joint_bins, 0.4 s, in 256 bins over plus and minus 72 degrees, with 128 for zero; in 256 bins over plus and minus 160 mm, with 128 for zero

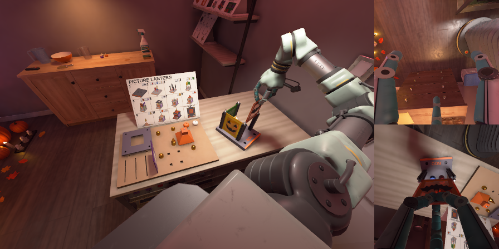R joints 113 104 -92 97 -145 136 64, 258 -646 271, 7 -1 -100, 55 84 3, 1, tips 0 -8 147, 7 2 145, -10 4 147. L joints 49 96 -37 116 -124 124 -110, 308 502 277, 0 0 -100, 0 -100 0, 142, tips 0 82 147, 71 -41 147, -71 -41 147. Torso joints 410. Base. Head -40 46. Camera 84 -53 646, 53 -45 -72, -65 -76 0

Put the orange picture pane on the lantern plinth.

128 128 127 128 129 126 129 0 128 128 128 128 128 128 128 128 128 128 128 128 128 128 128 128 255 128 128 128 128 128 128 128 128 128 128 128 128 128 128 128
